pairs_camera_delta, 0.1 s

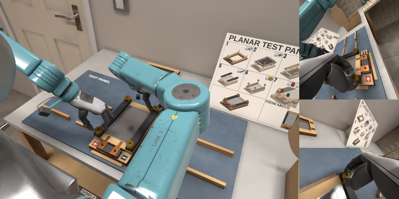R 22 30 784, 0 74 67, 100 -4 5, 16, tips 13 31 124, 24 63 125, 7 62 125. L -172 88 693, 0 74 67, -100 5 -6, 31, tips 15 -24 124, 24 -70 125, 7 -70 125. Base. Camera 614, 0 -74 -67

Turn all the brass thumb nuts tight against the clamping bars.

R: position x=+1 y=+0 z=+0 rotation rx=+0.0 ry=+8.5 rz=+7.7 grip=-15 thumb thumb_x=+7 thumb_y=+22 thumb_z=-7 index index_x=-2 index_y=-11 index_z=-3 middle middle_x=-1 middle_y=-9 middle_z=-4 | L: position x=+0 y=+2 z=+2 rotation rx=+0.0 ry=-3.3 rz=-3.0 grip=+1 thumb thumb_x=+0 thumb_y=+0 thumb_z=+0 index index_x=+0 index_y=+0 index_z=-1 middle middle_x=+0 middle_y=+0 middle_z=+0
